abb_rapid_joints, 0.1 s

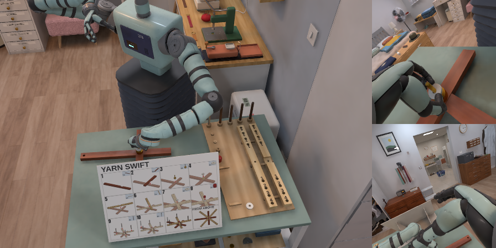R joints 109 56 -48 132 -135 73 -60, 342 72 498, -2 91 -42, 100 4 4, 81, tips 13 -10 103, 18 89 104, 3 90 105. L joints 41 68 -44 93 134 -79 -30, 433 271 42, -23 -6 -97, -25 97 0, 13, tips 14 -21 91, 14 -56 91, 5 -38 53. Torso joints 253. Base. Camera 1092 1012 1185, -56 -41 -72, -59 81 -1
T_ROB_R: MoveAbsJ [108.5,56.2,-48.2,132.0,-135.0,73.2,-60.4], vmax, fine, tool0;
T_ROB_R: g_MoveTo 80.6;
T_ROB_R: Set_thumb [12.6,-10.3,103.3];
T_ROB_R: Set_index [17.8,89.0,104.3];
T_ROB_R: Set_middle [3.4,89.6,105.3];
T_ROB_L: MoveAbsJ [41.2,67.8,-44.1,92.8,133.8,-79.1,-30.2], vmax, fine, tool0;
T_ROB_L: g_MoveTo 13.4;
T_ROB_L: Set_thumb [14.1,-21.0,91.1];
T_ROB_L: Set_index [14.3,-56.1,91.4];
T_ROB_L: Set_middle [5.3,-37.8,53.5];
Set_torso [253.4];
Set_base [0.0,0.0,0.0];

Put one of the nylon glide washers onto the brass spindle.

T_ROB_L: MoveAbsJ [40.8,67.2,-44.2,92.2,133.3,-78.8,-30.9], vmax, fine, tool0;
T_ROB_L: g_MoveTo 0.0;
T_ROB_L: Set_thumb [13.9,-24.1,89.7];
T_ROB_L: Set_index [14.9,-51.4,89.6];
